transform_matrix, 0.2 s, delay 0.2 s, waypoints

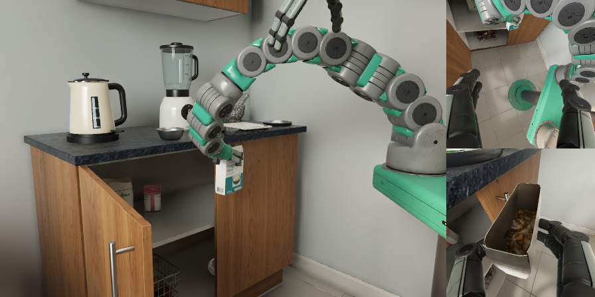R 593 -475 309, -31 -83 -46, -94 35 -1, 44, tips 0 -28 144, 12 34 146, -12 31 147. L 435 44 682, 0 -59 -80, -89 -36 27, 126, tips 0 75 145, 12 -74 147, -12 -74 147. Camera 586 780 578, 2 -98 -18, -100 -2 0
right matrix: -0.165 -0.937 -0.307 0.593 -0.427 0.348 -0.834 -0.475 0.889 -0.007 -0.458 0.309; gripper: 0.044; thumb: 0.000 -0.028 0.144; index: 0.012 0.034 0.146; middle: -0.012 0.031 0.147
left matrix: 0.449 -0.894 -0.002 0.435 -0.719 -0.360 -0.594 0.044 0.530 0.268 -0.804 0.682; gripper: 0.126; thumb: 0.000 0.075 0.145; index: 0.012 -0.074 0.147; middle: -0.012 -0.074 0.147

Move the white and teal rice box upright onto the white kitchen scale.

right matrix: -0.167 -0.931 -0.325 0.548 -0.422 0.365 -0.830 -0.496 0.891 -0.002 -0.453 0.398; gripper: 0.029; thumb: 0.000 0.002 0.132; index: 0.012 0.010 0.140; middle: -0.012 -0.002 0.135
left matrix: 0.449 -0.894 -0.001 0.435 -0.719 -0.360 -0.594 0.044 0.531 0.267 -0.804 0.681
